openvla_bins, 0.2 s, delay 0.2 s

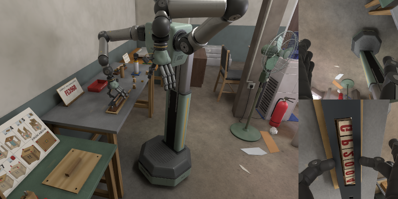R -265 -18 1408, 22 87 45, 95 -9 -29, 40, tips 0 -32 129, 23 78 145, 0 26 131, -23 79 145. L 47 -88 803, 0 87 50, -60 -40 69, 126, tips 0 76 145, 23 -74 147, 0 -74 147, -23 -74 147. Base. Camera 757, 0 -87 -50

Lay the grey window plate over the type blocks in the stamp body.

130 129 128 129 125 133 52 128 128 128 128 128 128 128 128 128 128 128 128 128 128 128 128 128 128 255 128 128 128 128 128 128 128 128 128 128 128 128 128 128 128
